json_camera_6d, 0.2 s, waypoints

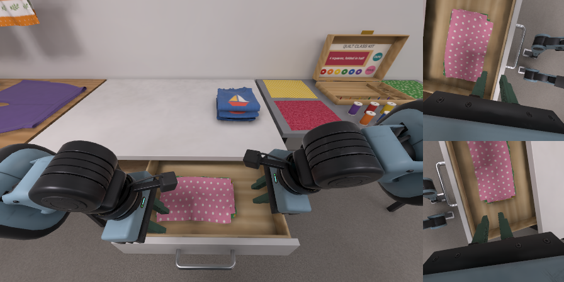R 111 124 385, -27 50 82, 1 -85 52, 22. L -112 176 360, 27 62 73, -1 76 -65, 28. Base. Head 0 42. Camera 1199, 0 -74 -67
{"right": {"position": [0.111, 0.124, 0.385], "rotation": [-0.964, -0.147, -0.224, 0.008, -0.852, 0.524], "gripper": 0.022}, "left": {"position": [-0.112, 0.176, 0.360], "rotation": [0.962, -0.171, -0.215, -0.009, 0.762, -0.647], "gripper": 0.028}, "base": [0.000, 0.000, 0.000], "head": [0.000, 0.733]}

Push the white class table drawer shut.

{"right": {"position": [0.151, 0.110, 0.372], "rotation": [-0.960, -0.146, -0.241, 0.003, -0.860, 0.510], "gripper": 0.022}, "left": {"position": [-0.082, 0.196, 0.338], "rotation": [0.975, -0.132, -0.180, -0.012, 0.774, -0.633], "gripper": 0.028}, "base": [0.000, -0.001, 0.000], "head": [0.000, 0.732]}
